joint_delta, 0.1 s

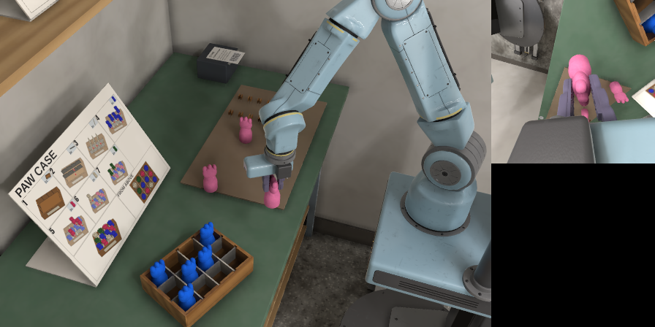R joints 14 27 43 126 -42 44 -84, 426 136 973, 0 0 -100, 83 55 0, 23. Torso joints 541. Base. Camera 202 998 1866, 24 -69 -68, -94 -34 1

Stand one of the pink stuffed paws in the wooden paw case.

R432510479444513541589495 B500500500
